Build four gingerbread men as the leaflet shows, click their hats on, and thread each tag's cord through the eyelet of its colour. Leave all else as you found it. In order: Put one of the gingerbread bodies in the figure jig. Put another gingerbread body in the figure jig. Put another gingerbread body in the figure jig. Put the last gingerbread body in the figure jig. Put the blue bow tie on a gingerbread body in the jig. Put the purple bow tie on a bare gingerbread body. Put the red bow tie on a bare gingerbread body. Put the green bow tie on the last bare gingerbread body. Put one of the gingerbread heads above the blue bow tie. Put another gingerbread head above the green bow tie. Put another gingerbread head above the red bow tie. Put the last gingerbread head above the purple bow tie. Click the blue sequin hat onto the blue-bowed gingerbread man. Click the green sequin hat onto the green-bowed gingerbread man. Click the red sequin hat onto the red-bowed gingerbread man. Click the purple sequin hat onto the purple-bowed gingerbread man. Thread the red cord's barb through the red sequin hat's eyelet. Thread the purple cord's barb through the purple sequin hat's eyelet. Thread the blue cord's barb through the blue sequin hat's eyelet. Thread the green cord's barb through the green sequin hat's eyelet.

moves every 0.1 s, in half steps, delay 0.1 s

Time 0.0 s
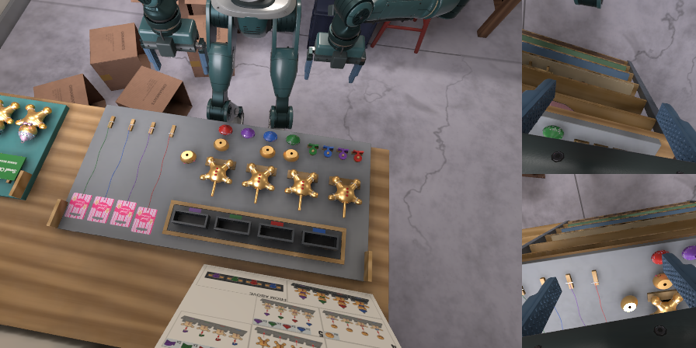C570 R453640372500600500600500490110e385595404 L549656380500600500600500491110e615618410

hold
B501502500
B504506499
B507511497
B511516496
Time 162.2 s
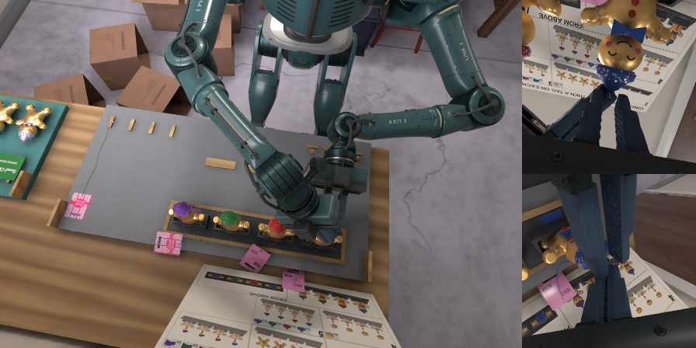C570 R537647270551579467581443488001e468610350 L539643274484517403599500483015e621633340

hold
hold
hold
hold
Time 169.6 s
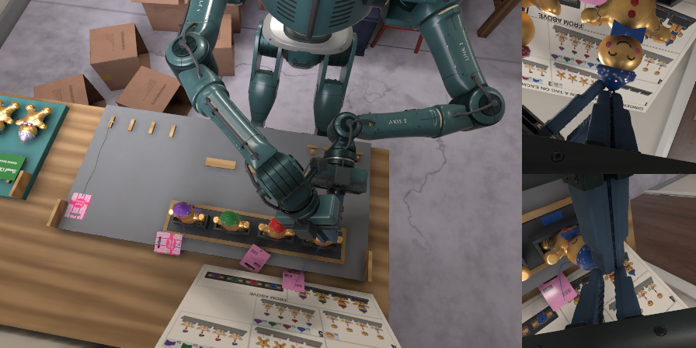C570 R537647270551580467581443487013e468610350 L539643274484518403599500483000e621633340

R498474486 L500500509
R499458488 L501500512
R493444495 L504500511
R477434503 L504498511
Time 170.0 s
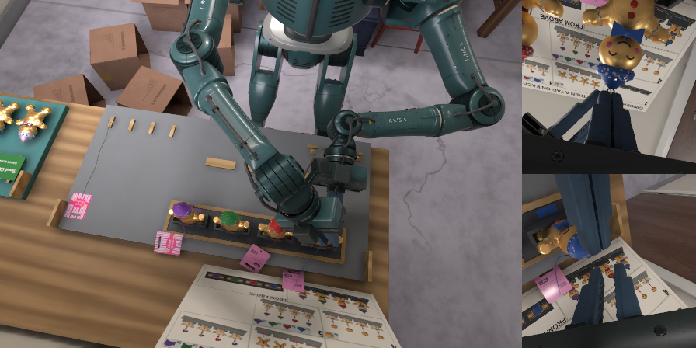C570 R537641267551580467581443487013e471607350 L539643275483518403599500483001e622634340

R450438509 L501498512
R422462514e428482514 L501498513e501494498
R401488516e412498520 L501498513
R395500515e415506524 L500498509
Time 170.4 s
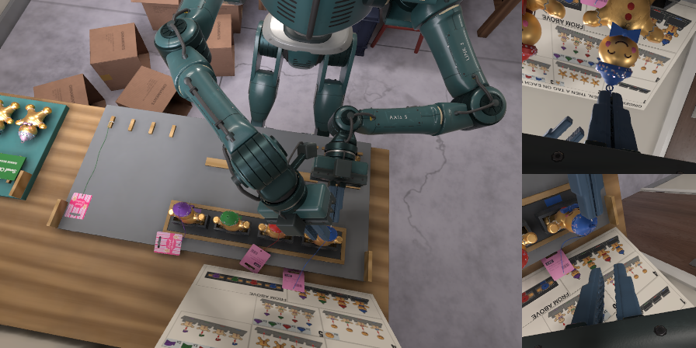C570 R523629270551580467581443487013e458602353 L539643278483517403599500483001e623633340

R395502515500500500500e420508528
R396500518
R396500518
R394502517
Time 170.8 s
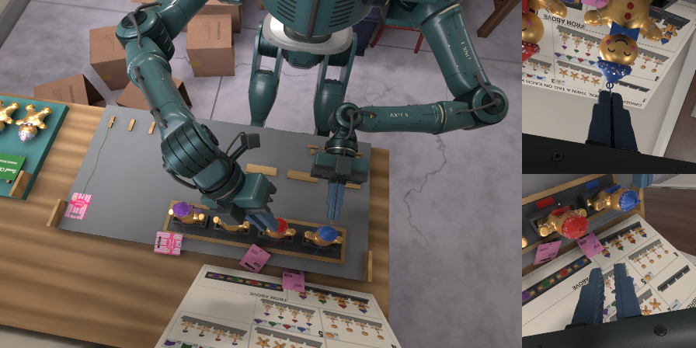C570 R500629274551579467581443487013e441604360 L539642279484517403599500483001e623633340

R394502517
R396500518e450500535
R397500516
R395500515
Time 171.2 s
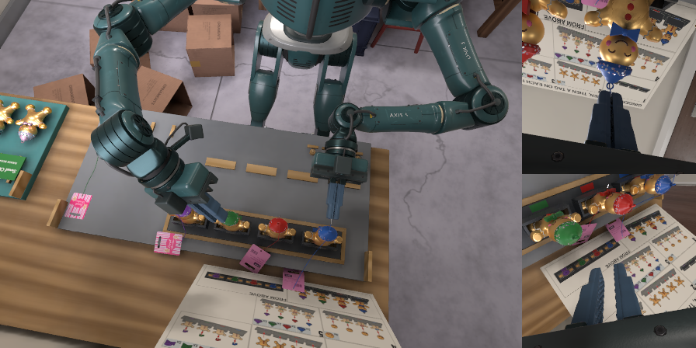C570 R477629278551579467581443488013e430605367 L539642279483517403599500483001e623632340

R396502518
R395502519499498502500
R397506525499494502507
R403512536498488505500
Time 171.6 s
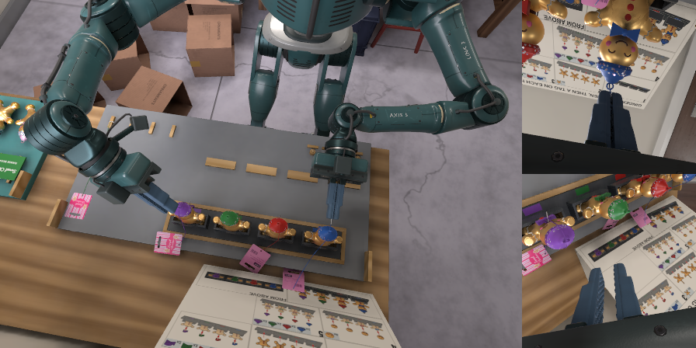C570 R456629282551580467581443488013e425606372 L539643279483518403599500483001e623633340

R410518546494480508500e469504536
R426524555493474510500e467504536
R446528559493470512500e467508540
R458530560492466514500
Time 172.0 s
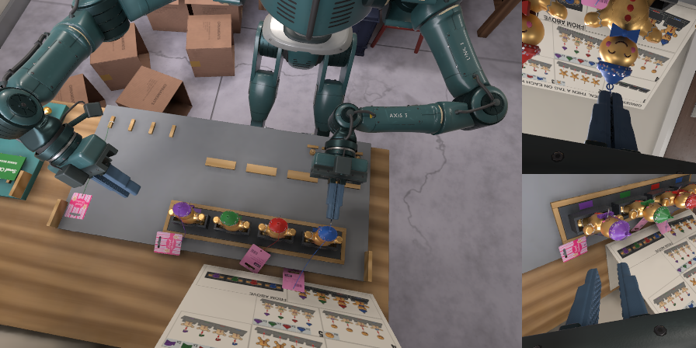C570 R437633292551581472585447502020e418607380 L539643279484518403599500483001e623633340

R464532561494466513500
R468530558494468513500
R466530557492466514500
R465530559492466514500
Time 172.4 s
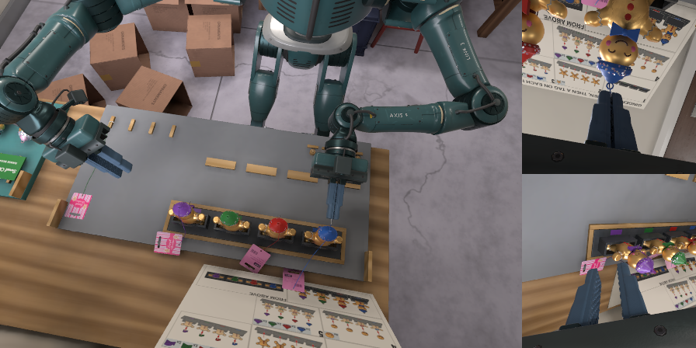C570 R429640305549585480586456527020e412610389 L539643279484518403599500483001e623633340

R465530559493468512500
R465530559493466512500
R466530557493466512500
R468532558493466512500
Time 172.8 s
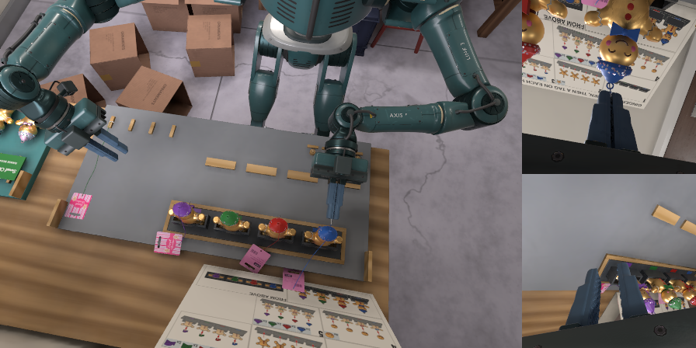C570 R420647320544589487578469554020e406613401 L539643279483517403599500483001e623633340

R466532557494468513500
R463530558494468515500
R465530559492466514500
R466530557493466512500
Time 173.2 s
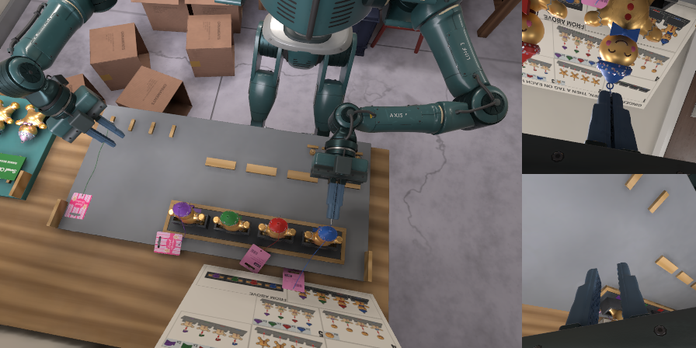C570 R414653331539592492567478571020e404613409 L539643279483518403599500483001e623633340

R464530556493466512500
R464530556493466512500
R466530557493468512500
R466530557493468512500
